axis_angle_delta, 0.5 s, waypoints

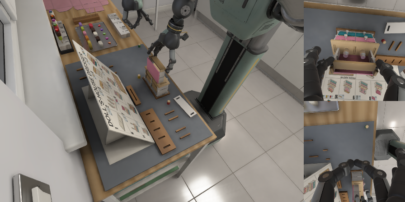R 460 -261 1004, -1 1 -100, -100 -1 1, 0, tips 0 -9 144, 23 90 139, 0 6 146, -23 91 138. L 437 -4 967, 27 0 -96, -1 100 0, 92, tips 0 57 145, 23 -78 145, 0 -52 147, -23 -78 145. Base. Camera 761 483 1471, -30 -50 -81, -89 46 5

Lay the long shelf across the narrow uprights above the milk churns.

right position: 0.0 0.0 0.0; thumb: 0.0 0.2 -0.1; index: 0.0 -0.1 0.0; middle: 0.0 -0.3 -0.1; ring: 0.0 0.0 0.0
left position: 0.2 0.0 -2.6; gripper: 7.7; thumb: 0.0 -1.3 0.1; index: 0.0 0.0 0.0; middle: 0.0 1.7 0.0; ring: 0.0 0.0 0.0
base: 0.0 0.0 0.0
